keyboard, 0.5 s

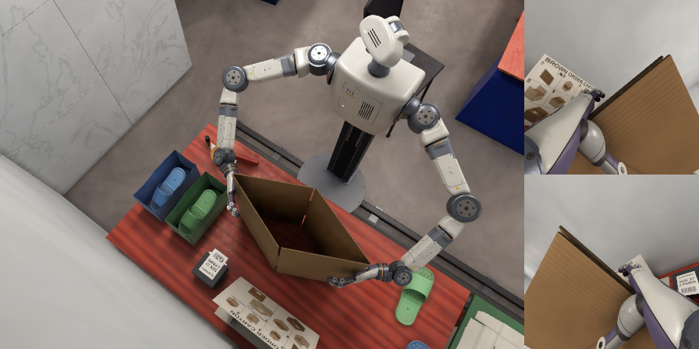R -50 1356 488, 86 1 -51, -51 -7 -86, 96, tips 14 -36 107, 21 129 107, 4 130 108, -13 131 105, -30 121 88. L 278 1355 253, -76 1 65, 65 7 76, 96, tips 15 36 105, 21 -130 107, 4 -130 108, -12 -131 104, -31 -125 83. Base. Camera 1718, -1 92 40, 100 1 0

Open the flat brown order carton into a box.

R> f38 s1 i2 l2 little 0 1 -1 L> f38 i2 l2 thumb 0 0 -1
